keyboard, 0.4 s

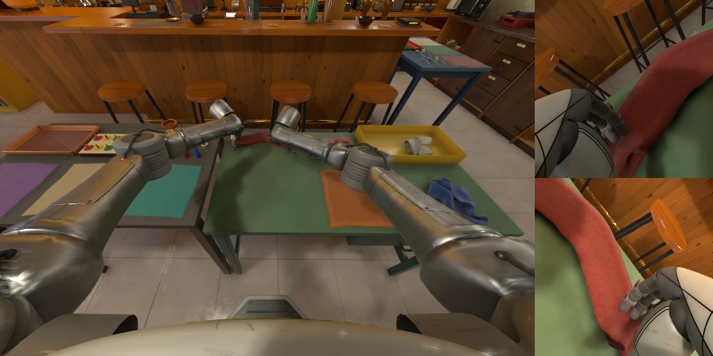R 123 584 699, 30 95 -7, -4 9 100, 74, tips 11 6 134, 25 96 136, 7 96 135, -11 97 132. L -154 584 718, 0 99 -12, -3 -12 -99, 70, tips 12 -8 134, 25 -94 135, 6 -94 135, -12 -95 131. Base. Head 0 50. Camera 1415, 0 77 64, 100 0 0

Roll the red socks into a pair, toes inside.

R> d1 f5 x1 L> f2
